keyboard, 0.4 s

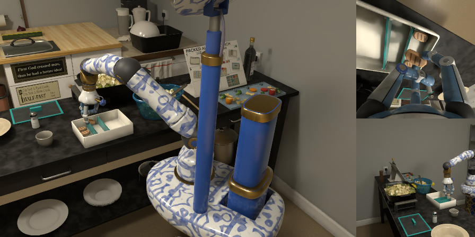R -393 746 1283, -10 99 -5, -91 -11 -41, 33, tips 0 29 103, 20 11 148, -19 10 148. Base. Camera 1690, 1 50 87, 100 -2 0

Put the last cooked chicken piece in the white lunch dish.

> a13 f21 w1 k1 q8 j2 x15
